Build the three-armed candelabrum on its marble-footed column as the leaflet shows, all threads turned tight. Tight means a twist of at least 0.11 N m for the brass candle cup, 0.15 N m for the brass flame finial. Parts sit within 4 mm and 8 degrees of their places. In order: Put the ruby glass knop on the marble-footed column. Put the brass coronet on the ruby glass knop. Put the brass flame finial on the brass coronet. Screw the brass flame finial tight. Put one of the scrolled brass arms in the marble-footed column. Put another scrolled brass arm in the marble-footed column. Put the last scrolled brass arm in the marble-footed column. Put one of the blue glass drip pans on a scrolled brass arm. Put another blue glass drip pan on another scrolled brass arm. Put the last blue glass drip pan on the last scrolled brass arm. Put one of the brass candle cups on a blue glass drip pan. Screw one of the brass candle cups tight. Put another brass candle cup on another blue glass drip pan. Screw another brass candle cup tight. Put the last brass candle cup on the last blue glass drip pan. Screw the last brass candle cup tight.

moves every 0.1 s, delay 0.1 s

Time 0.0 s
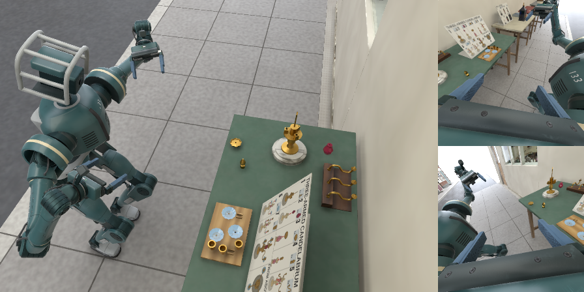C549 R408726424544536582587507450110e341769377 L419724543516549414402518492110e395757633

hold
R500499500 L500499500
R500495500e500495500 L500495500e500495500
R500490500e500489500 L500489500e500490500
R500485500e499484500 L500485500e500485500
R500481500e500481500 L500481500e500481500
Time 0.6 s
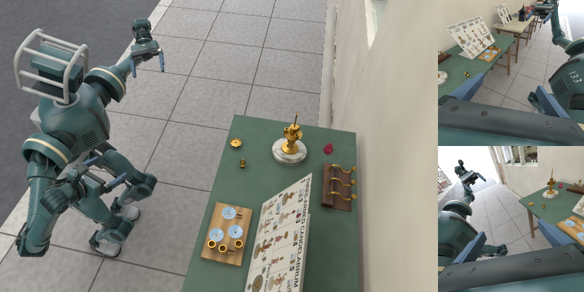C549 R408724424544536582587507450110e342766377 L419721543516549414402518492110e395755633

R500476500e502478500 L500477500e499476501
R500474500e503476500 L500474500e498473501
R500476500e501477500 L500476500e499475501
R500477500e500478500 L500477500e500477500
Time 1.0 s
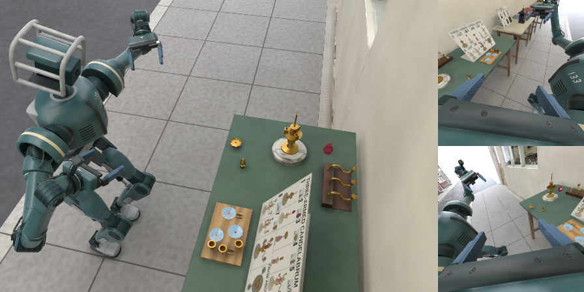C549 R407712424544536582587507450110e342754377 L419710543516549414402518492110e394742633

R500479500e500478500 L500479500e501479500
R500479500e500479500 L500479500e500479500
R500479500e500479500 L500479500e500479500
R500480500e499480500 L500480500e501481500
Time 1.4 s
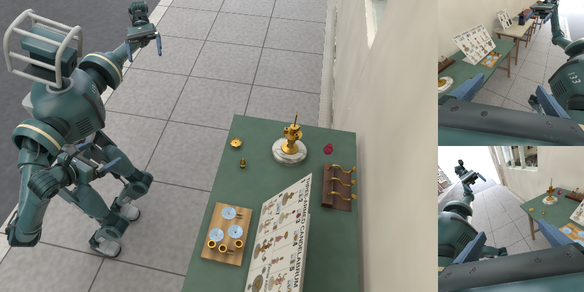C549 R407704424544536582587507450110e342747377 L419702543516549414402518492110e394734633

R500480500e500480500 L500480500e500480500
R500481500e500480500 L500481500e500481500
R500480500e500480500 L500480500e500480500
R500479500e500480500 L500479500e500479500
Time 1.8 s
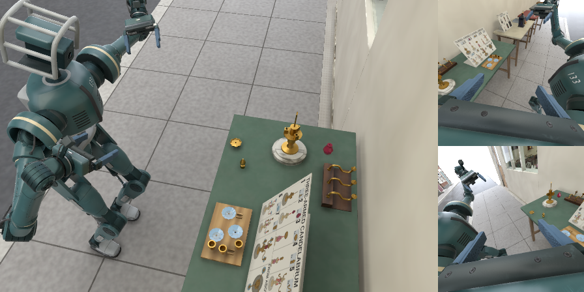C549 R407695424544536582587507450110e342738377 L419693543516549414402518492110e394725633

R500481500e499480500 L500481500e500481500
R500482500e499481500 L500482500e501482500
R500481500e500481500 L500481500e500481500
R500480500e501480500 L500479500e500480500
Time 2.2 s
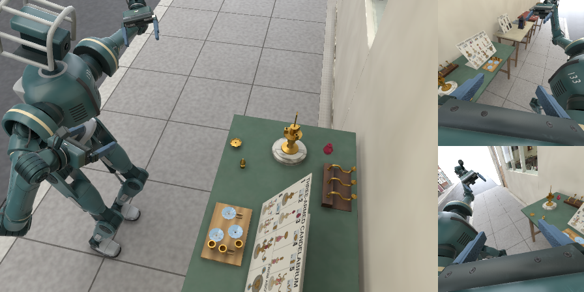C549 R407685424544536582587507450110e342727377 L419683543516549414402518492110e394715633

R500480500e501480500 L500480500e500480500
R500481500e500481500 L500482500e500482500
R500482500e499482500 L500483500e500483500
R500482500e499482500 L500482500e500483500
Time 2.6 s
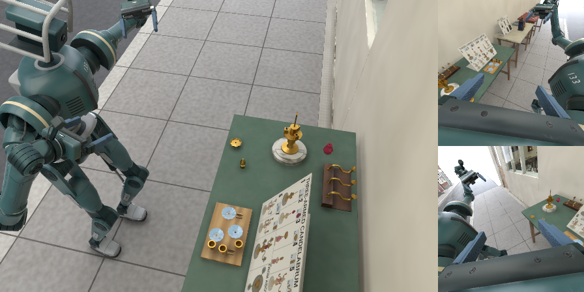C549 R407676424544536582587507450110e342718377 L419674543516549414402518492110e394706633

R500484500e498483500 L500484500e501485499
R500489500e497486501 L500488500e503490498
R500494500e499493501 L500494500
Re500498500 L500498500
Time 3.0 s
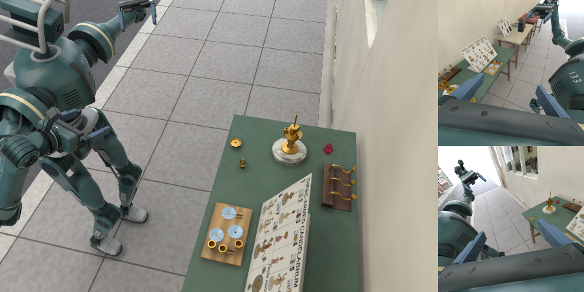C549 R407670424544536582587507450110e341713377 L419668543516549414402518492110e395702633

hold
hold
hold
hold
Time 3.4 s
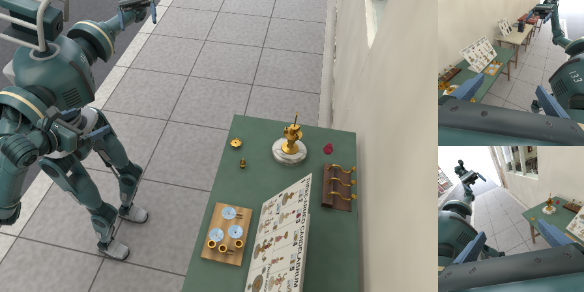C549 R407670424544536582587507450110e341713377 L419668543516549414402518492110e395701633

hold
B503503497
B507508493
B511512490
B514516487
B517520483
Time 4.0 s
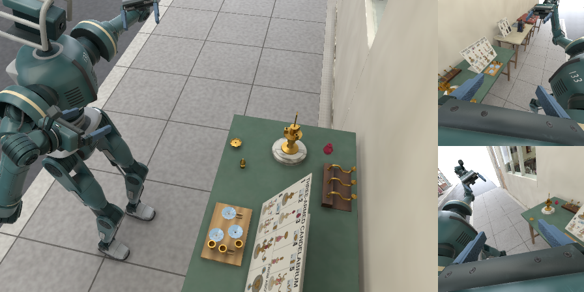C549 R410670425546536581585507448110e343713380 L424668543514549414402518494110e404701634

B520523480
B523526477
B526528475
B528531473
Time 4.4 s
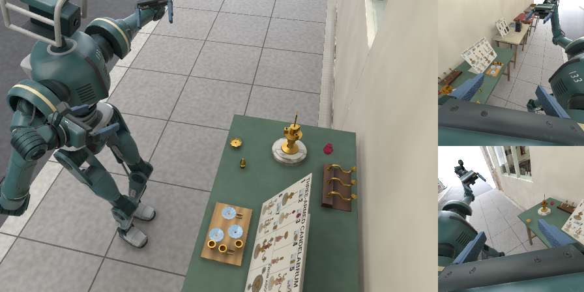C549 R416670427551536578582507443110e347713387 L438668545508549413402518501110e425701637

B530533471
B531534470
R501500500 B532535469
B533536468
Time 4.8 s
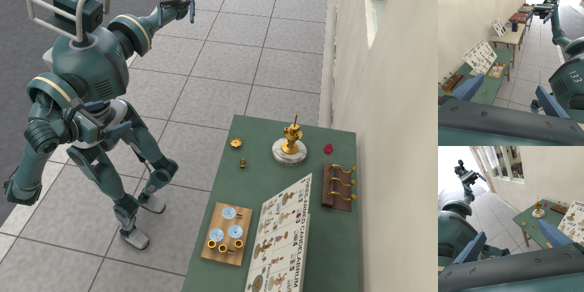C549 R425670430557536574577507437110e352713395 L455668545502549413402518509110e447701638

B534536468
B533536468
B532536469
B531535470
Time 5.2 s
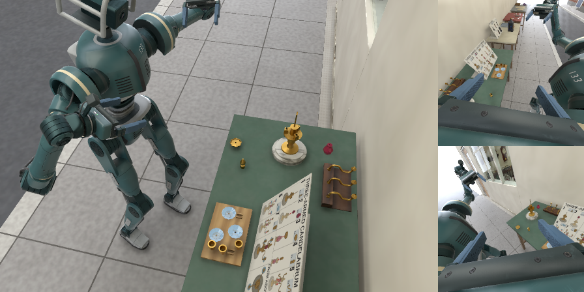C549 R436670432564536568571507429110e359713404 L478668544493549413403518518110e478701637

B530532471
B528530473
B525528475
B523526478
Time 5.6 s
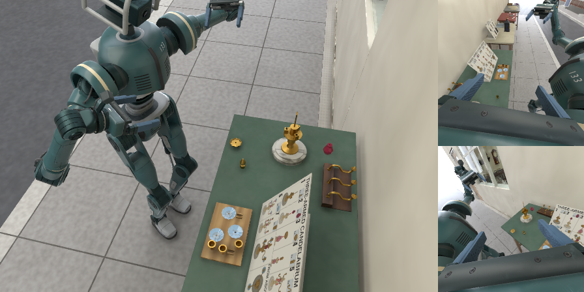C549 R446670433570536562564507423110e367713412 L497668541485549414405518527110e506701634

B520523481
B517519483
B514515486
B510511490
